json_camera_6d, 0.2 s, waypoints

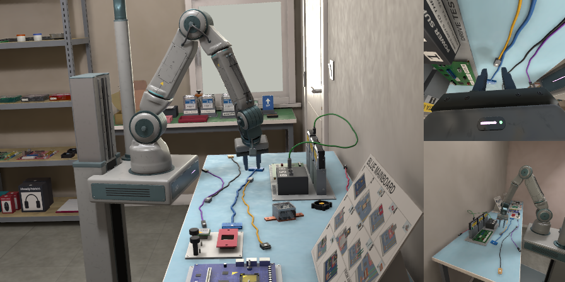R 144 88 1894, 8 75 66, -99 13 -3, 32. Base. Camera 571, -5 -98 -22
{"arm": {"position": [0.144, 0.088, 1.894], "rotation": [0.104, 0.655, -0.749, -0.991, 0.129, -0.025], "gripper": 0.032}, "base": [0.000, 0.000, 0.000]}

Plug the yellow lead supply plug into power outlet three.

{"arm": {"position": [0.139, 0.087, 1.909], "rotation": [-0.058, 0.779, -0.624, -0.985, 0.057, 0.163], "gripper": 0.032}, "base": [0.000, 0.000, 0.000]}
